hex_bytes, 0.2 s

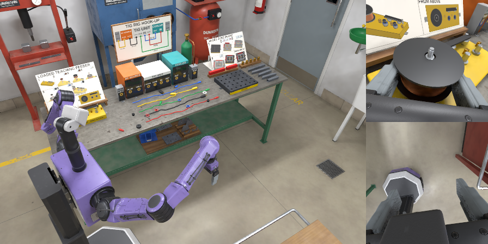R 121 1074 841, 0 100 0, 63 0 -77, 94. L -826 1268 1527, 25 30 92, 97 0 -26, 80. Base. Camera 2197, 0 65 76, 100 0 0

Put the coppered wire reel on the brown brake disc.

8008008008008008000007CF7FF81480080080041F800800800
